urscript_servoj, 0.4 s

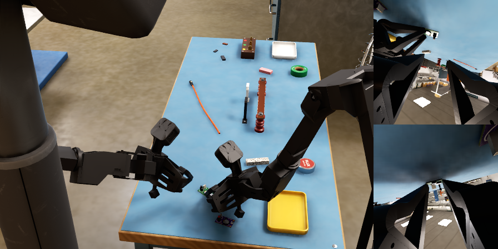R joints 39 23 137 -5 -36 2, 400 -185 815, 61 55 -56, -67 74 0, 24. L joints 63 44 75 -59 13 67, 398 -119 877, 53 -63 -57, 76 65 -1, 40. Camera -474 -111 1595, 83 -2 -56, -3 -100 -2
servoj([0.6742, 0.4087, 2.3852, -0.0883, -0.6239, 0.0375]) # right
rq_move(162) # right
servoj([1.1082, 0.7642, 1.3036, -1.0318, 0.2288, 1.1639]) # left
rq_move(100) # left

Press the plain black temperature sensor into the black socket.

rq_move(176) # right
servoj([1.1053, 0.5376, 1.5643, -1.0054, 0.2331, 1.1373]) # left
rq_move(102) # left
